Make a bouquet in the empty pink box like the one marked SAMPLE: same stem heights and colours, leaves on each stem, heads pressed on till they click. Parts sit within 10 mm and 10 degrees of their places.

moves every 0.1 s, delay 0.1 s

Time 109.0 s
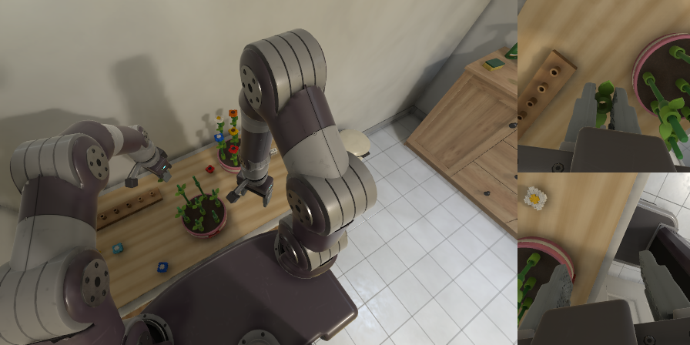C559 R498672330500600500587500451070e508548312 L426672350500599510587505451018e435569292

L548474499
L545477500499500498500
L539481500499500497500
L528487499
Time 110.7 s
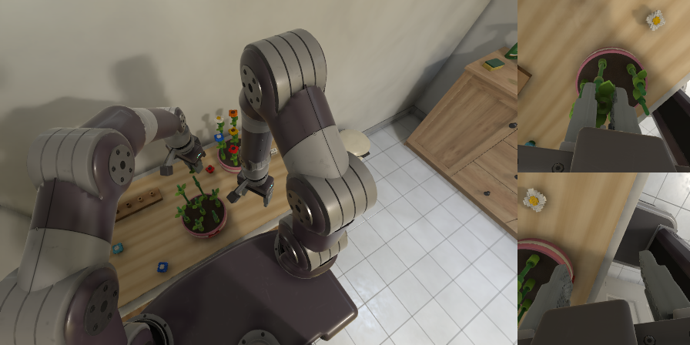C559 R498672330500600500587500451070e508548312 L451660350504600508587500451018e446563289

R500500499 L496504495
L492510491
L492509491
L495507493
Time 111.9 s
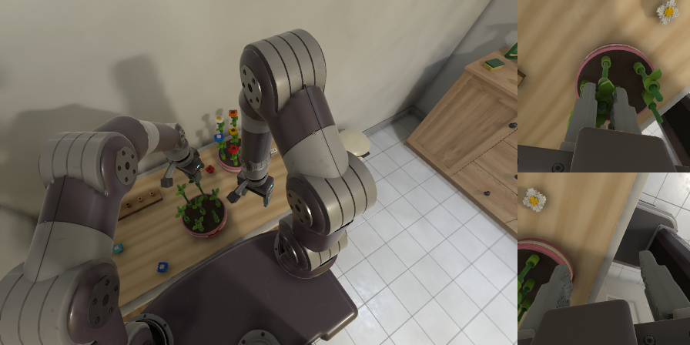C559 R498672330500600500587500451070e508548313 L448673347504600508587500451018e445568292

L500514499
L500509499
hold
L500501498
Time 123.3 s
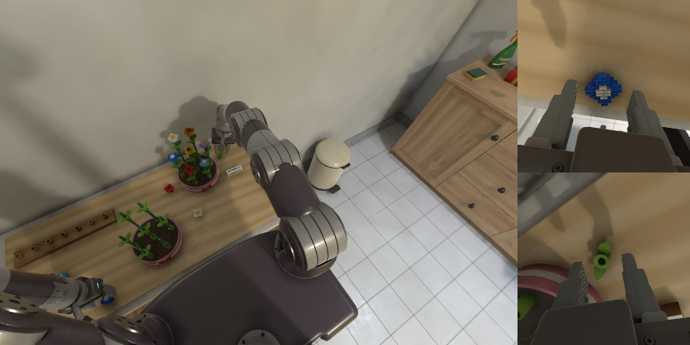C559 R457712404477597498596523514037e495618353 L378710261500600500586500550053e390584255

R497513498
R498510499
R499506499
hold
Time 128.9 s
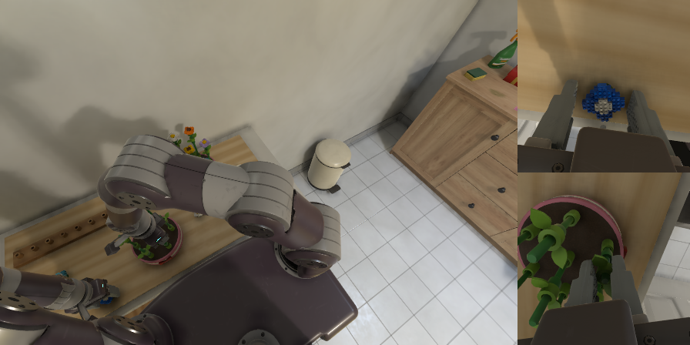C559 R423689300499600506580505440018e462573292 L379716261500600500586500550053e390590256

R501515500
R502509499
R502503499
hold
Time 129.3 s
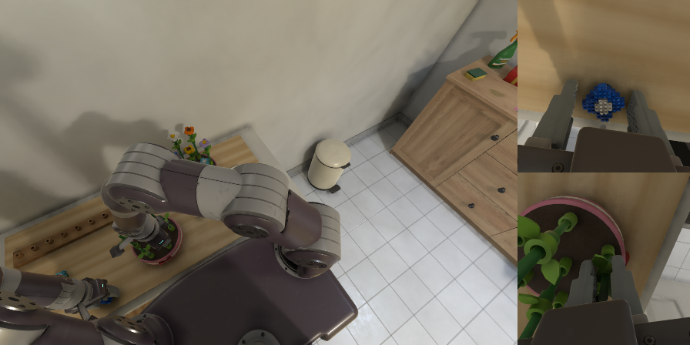C559 R423693300498600506580505440018e460576292 L379716261500600500586500550053e390590256

hold
hold
hold
hold
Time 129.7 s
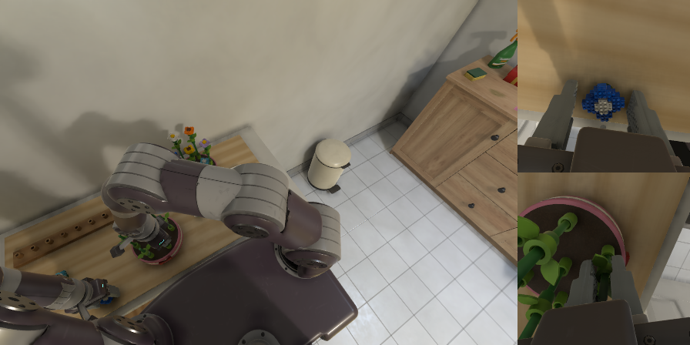C559 R423693300498600506580505440018e460577292 L379716261500600500586500550053e390590256

L502499500
hold
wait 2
R502501500500500500510 L501499500500500500460
L501499500500500500460
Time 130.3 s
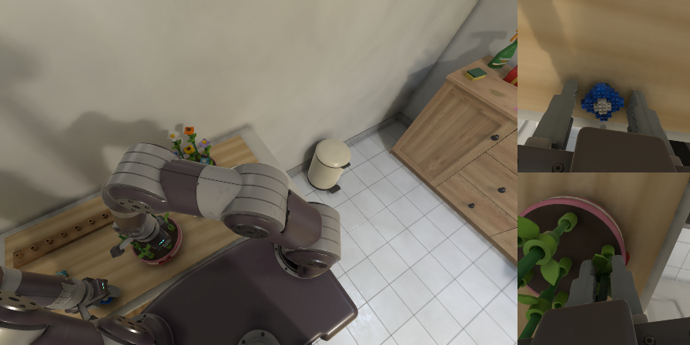C559 R423693300498600506580505440018e460577292 L379716262500600500586500550050e390590256

R502501499 L501499500500500500462
hold
R502495499
R502489500
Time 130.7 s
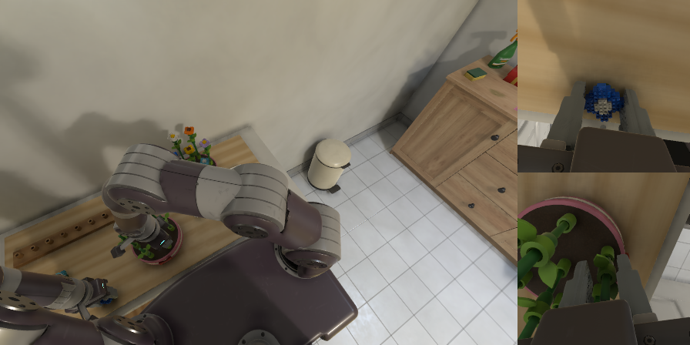C559 R423694300498600506580505440028e460576292 L379716262500600500586500550037e390590256

R501479500500499500500
R501466501500498499500
R502456503501496498500
R503451507502494498500
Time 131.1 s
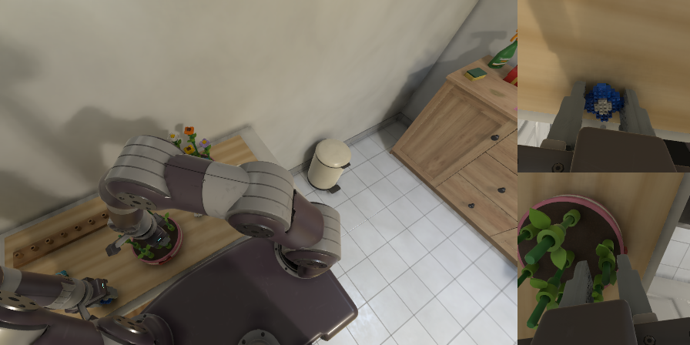C559 R423683301499600506581505442028e465567291 L379716262500600500586500550037e390590256

R505453513502493498500 L501495500
R507461521502493497500 L501488500
R508474530502494497525 L502477503500502500500
R508490538502494498500 L504464508500504500500
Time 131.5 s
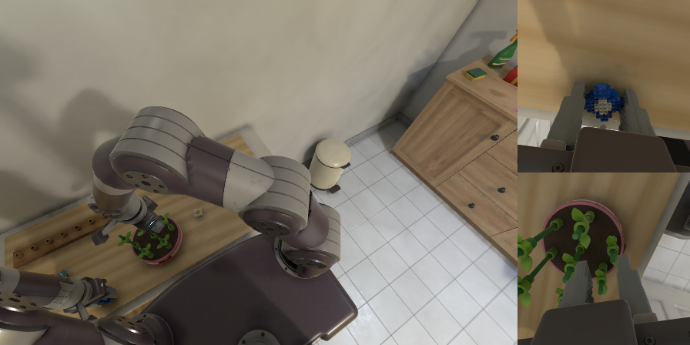C559 R425665308501600509587504450030e473558294 L379713262500600500586500550037e392585256

R503503545503493498500 L507455515500505500500
R496512547503493497500 L511452523500505500500
R489518547503493498500 L513454529500506500500
R484521545504493498500 L514457533500506499500
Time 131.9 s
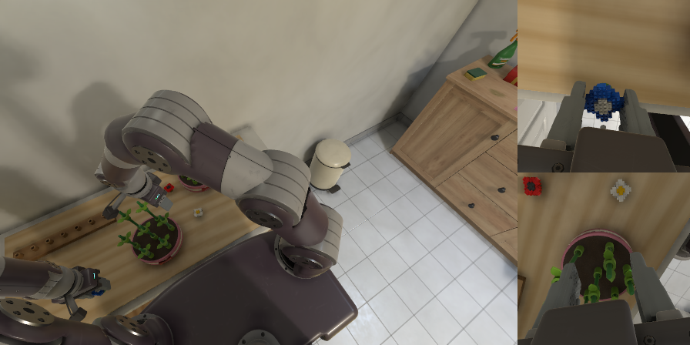C559 R424667327503599512591502459053e469564304 L382694269499600500590501544037e403569258

R482523544504492498500 L516459536500506499500
R480525541504492499500 L518461537500506499500
R481529539504493500500 L519463539500506499500
R482533536504493500500 L519465541500506499500
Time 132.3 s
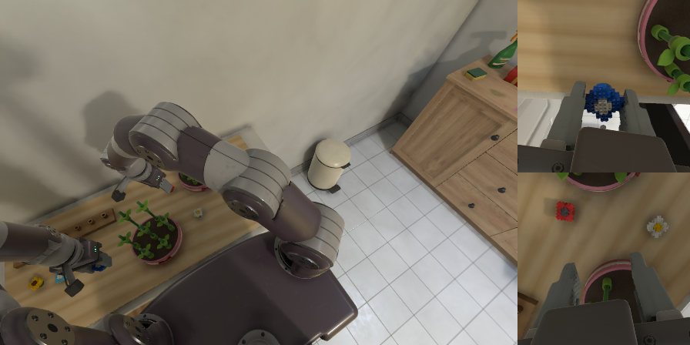C559 R415678345505598517595501470053e462581313 L389677284499600499594501535037e415558262

R484538532504492499500 L517470539501505499500
R486542526504492499500 L515478533501504499500
R490544519504493500500 L511488524500503499500
R494544512504493500500 L507500513
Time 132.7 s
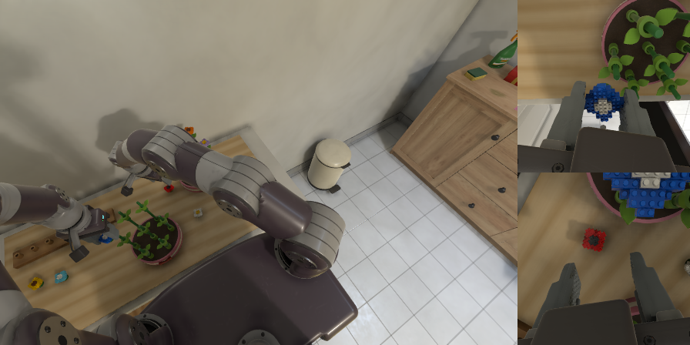C559 R408695357505597522598499480053e457603318 L395666299500600500596501529037e421554265

R497537506503494500500 L504505505501501500500
R499526502
R501514500502498501500
R501505500
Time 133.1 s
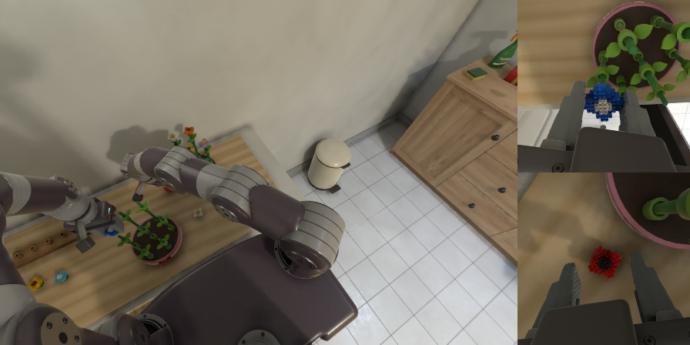C559 R407709360504597525599499487053e457615318 L396667301500600500596500527037e421555266

hold
hold
R501501498500501500500 L501503498
R501503497500502500500 L502507495
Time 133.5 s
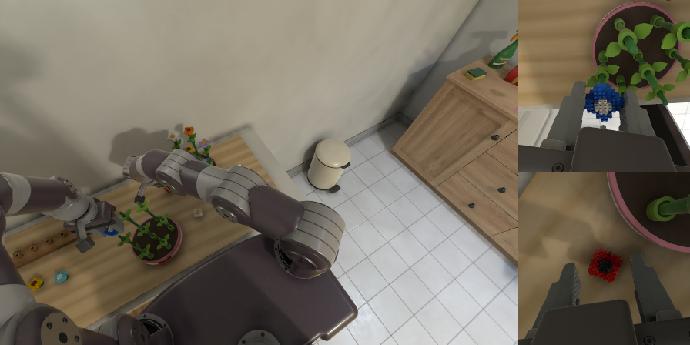C559 R407709360504596526599500487053e457616318 L396667302500600500596500527037e421555266

R501507498 L502508495
R501509501 L502506497
R502511503 L502505498
R502511503 L502505499
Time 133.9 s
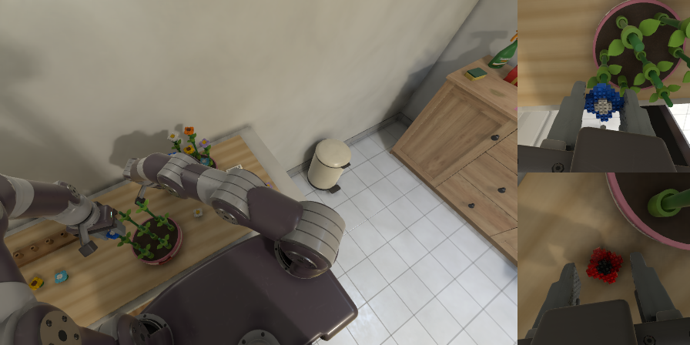C559 R407713360504596526599500486053e457621318 L397671300500600500596500527037e420557267

R502508502 L502507500
R501504501 L501508500
L501508499
L502509499
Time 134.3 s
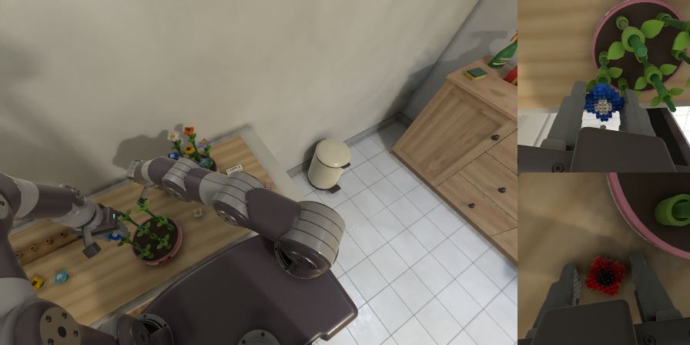C559 R407716361504597526599500486053e457625318 L396674300500600500596500527037e419559269

L502509499
L501508500
R501499500 L501510499
hold
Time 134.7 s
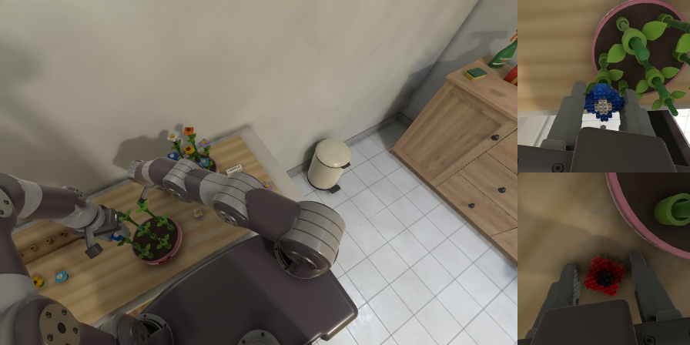C559 R407716361504596526599500486053e457625319 L396675301499600500596500527037e417560270

L501511498
hold
hold
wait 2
R499500501
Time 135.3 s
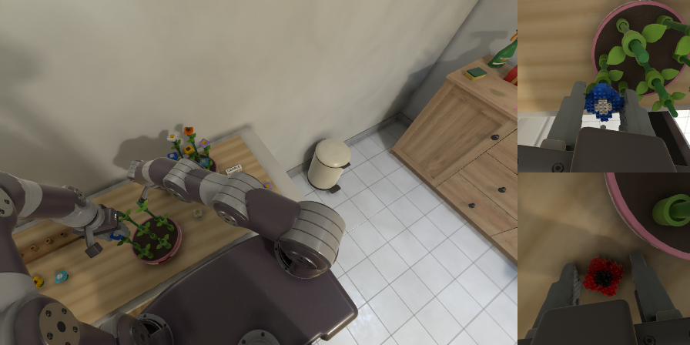C559 R407716361504596526599500486053e457625319 L395675301499600501596501527037e417560270

hold
hold
R499499500
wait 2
L502506497
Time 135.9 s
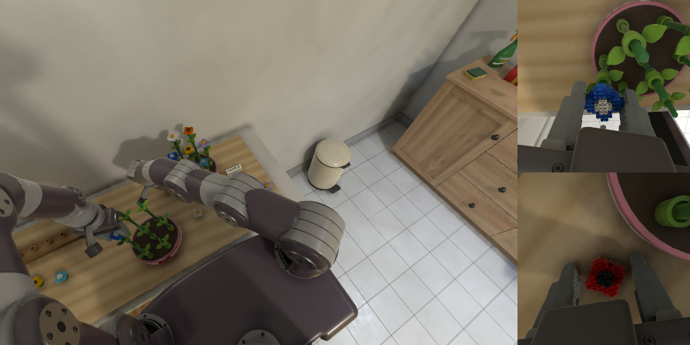C559 R406716361504596526599500486053e457626319 L395675301499600501596501527037e417560270

R500500500500500500460 L502502497499500499510
R500500500500500500460 L502501498
R501499500500500500460
R502499499500500500490
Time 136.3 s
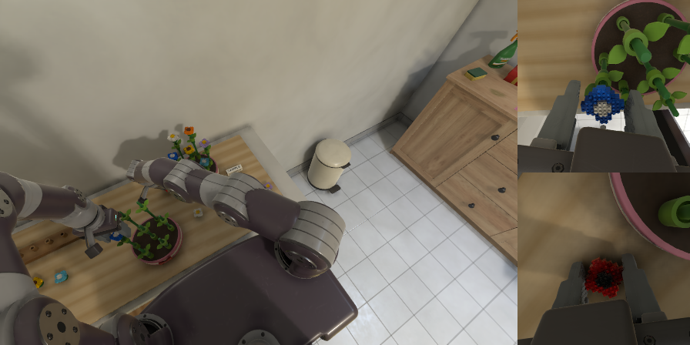C559 R407716361504597526599500486037e458625318 L397676300500600500596500527047e418560269

R502497499500500500490 L502497499
R502491499500500501490 L501492499
R501483499 L500485499
R501469499500498500500 L498473497
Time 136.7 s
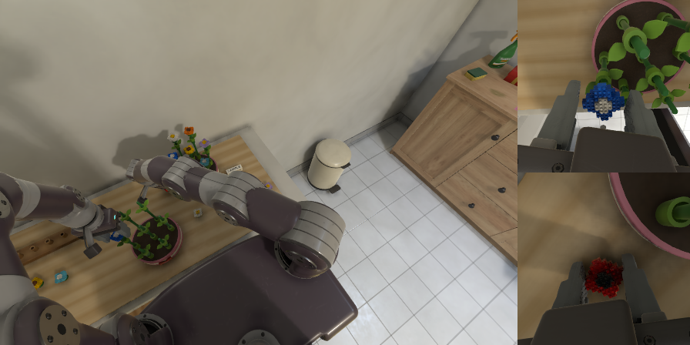C559 R407713361503597526599500486037e457620319 L396673300500600500596500527047e419558268

R501456498500496499500 L494465493500501500500
R502447496499495499500 L485470486500502500500
R502443494499495500500 L476480479500502500506
R501442492500495500500 L467495473500502500500
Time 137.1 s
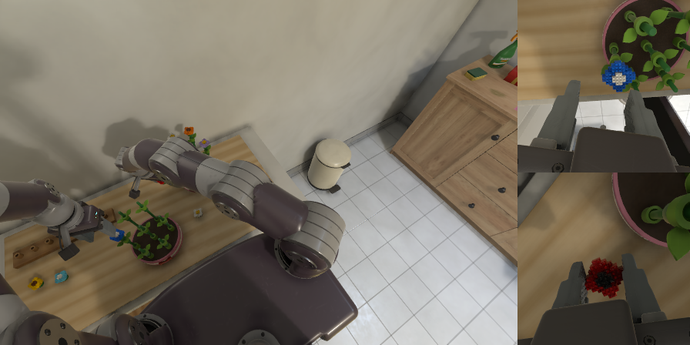C559 R406692360501597526600501493037e458599318 L390661295500600501597500525052e420551260

R501444489500494499500 L462508469499503500500
R501445485499494499500 L461517468499503501500
R501447480499495499500 L463522469499502501500
R502449473500495499500 L463525469500502501500
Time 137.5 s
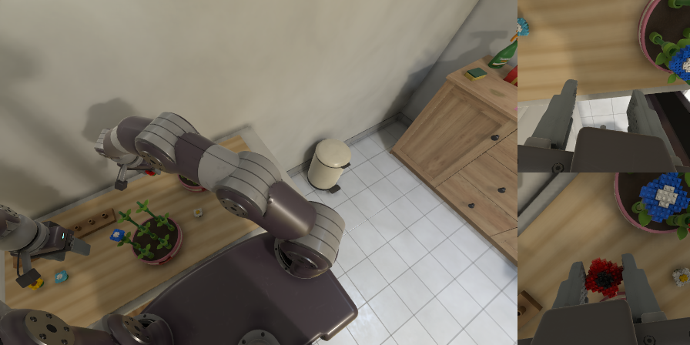C559 R406669354499597526600501501037e462579313 L373667282501600500598499522053e409556257

R503456465500495499500 L464526469500503501500
R502467456499494499500 L465527469
R502479449499494499500 L465527470499502502500
R502493446499494500500 L464527471499503502500
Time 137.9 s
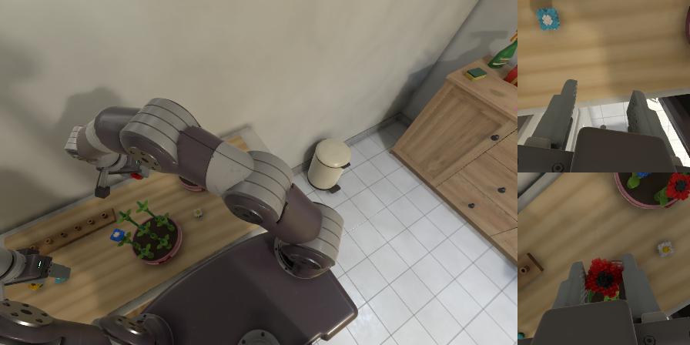C559 R407655336497596526600500510037e467565302 L357679270501600500598499518053e395566253

R502504445499495500500 L464527471500503501500
R503511445499495499500 L465528470500502501500
R502515444500494499500 L465528470499502501500
R502519446500494500500 L464527470499503502500
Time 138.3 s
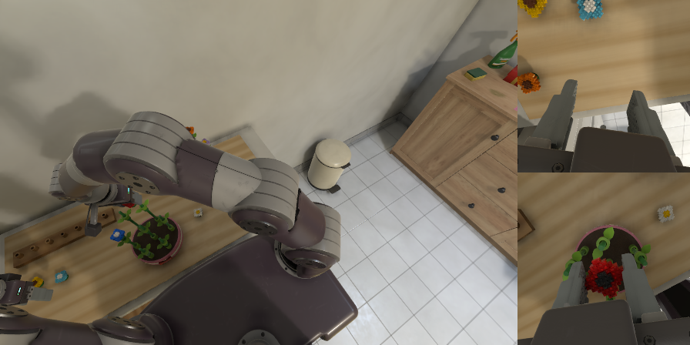C559 R408658313496596526598499518037e467563290 L342690258501600500599499515053e383579247

R502524448499494500500 L464527470
R503529457499495500500 L465527471500502501500
R502532467499495500500 L467527472500503501500
R501528480 L472524475
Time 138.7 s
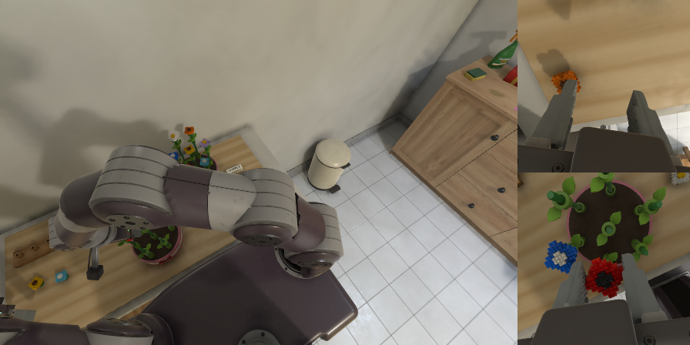C559 R408670295494596526597499526037e463568281 L326702246501600500599499510053e374595240

R501520491499498501500 L478519481
R503510498 L487513489499501501500
L495509495
L500504498
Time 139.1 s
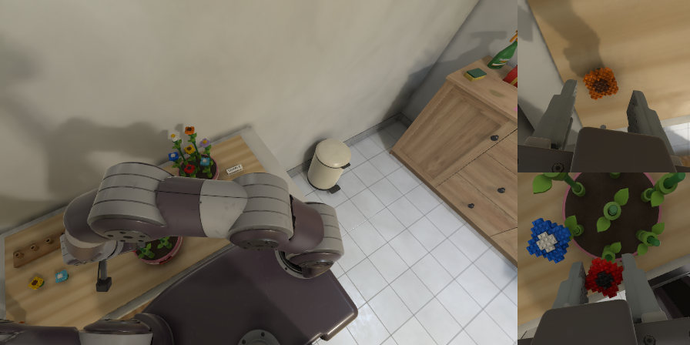C559 R409676292493597525596500527037e462571280 L320709241501600500600499509053e371605237

hold
L501499499500500501500
hold
hold
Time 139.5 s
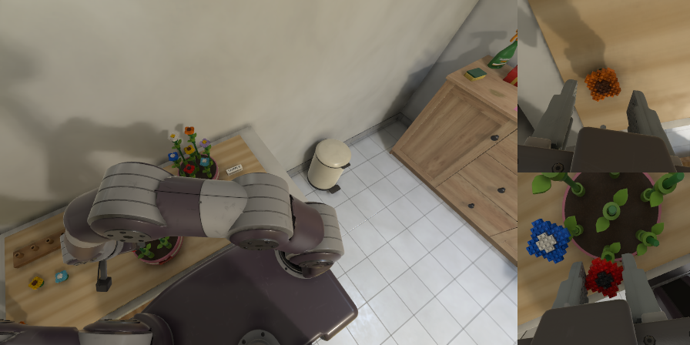C559 R408676292493597525596500527037e462571280 L319709240500600500600500509053e371605237

hold
hold
hold
R503499499
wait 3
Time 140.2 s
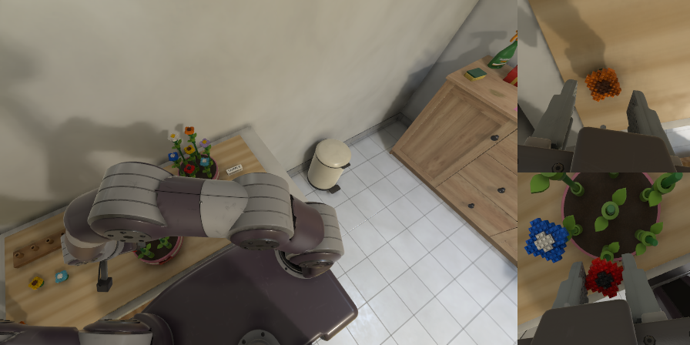C559 R409676292493597525596500527037e462571280 L319709240500600500600500509053e371605237

R502505500 L501500503
R503511500 L500502505500499500500
R503512500 L500506504
R502509500 L501510501
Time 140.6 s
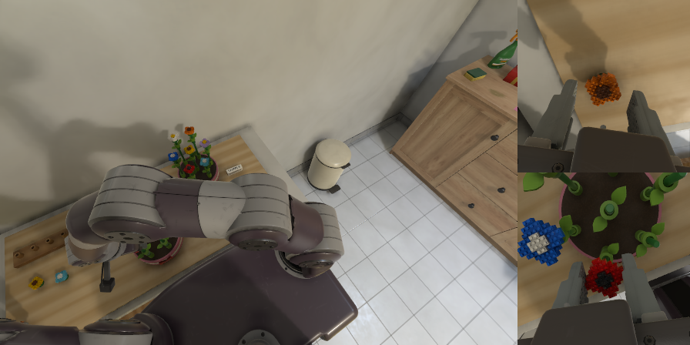C559 R409680292493597525596500527037e461573280 L319711242500600500599500510053e370607238

R502507499 L501511499
R502507499 L502510499
R502508499 L502507500
R502509500 L501504500
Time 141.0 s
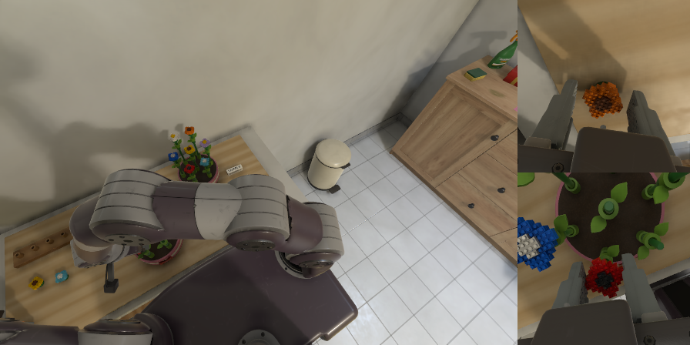C559 R409683292493597525596500527037e460575280 L319716242500600500600500510053e370611238

R502509500
R502510500
R502508500
R503509500
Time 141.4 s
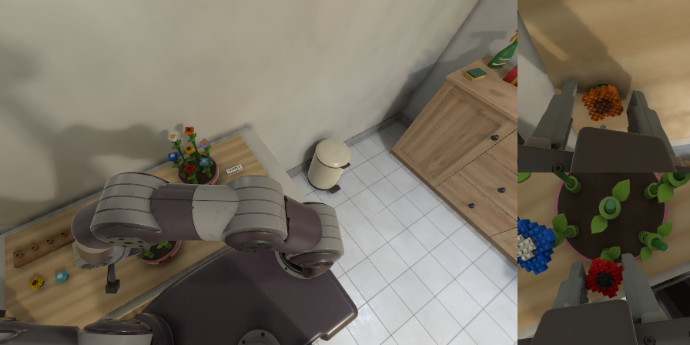C559 R408685292492596525596501527037e459577280 L318716242500600500600500510053e369612238

hold
R503509501
hold
hold
R504505501
